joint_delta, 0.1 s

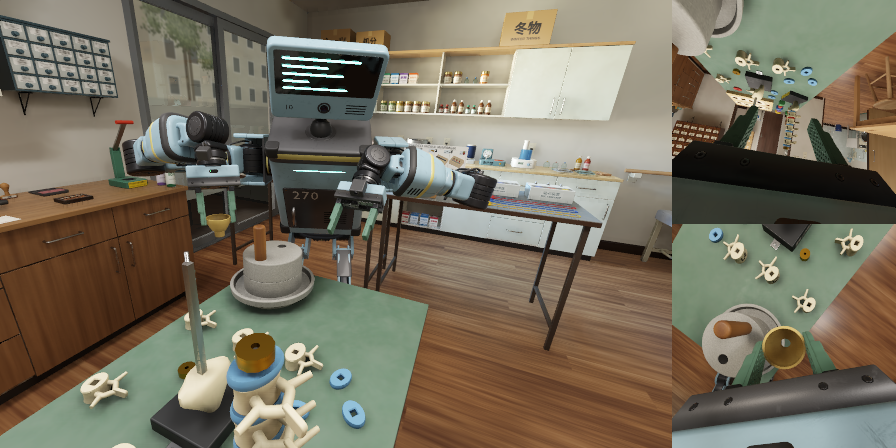R joints 127 52 -73 115 -93 91 37, 523 -213 218, 32 15 -93, 45 -90 1, 52. L joints 117 40 -73 125 -132 78 -118, 562 88 217, 73 -29 -62, 38 92 1, 70. Torso joints 304. Base. Camera 1183 54 449, -94 1 -33, -1 100 4

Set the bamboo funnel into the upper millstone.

R507478485575507492575490
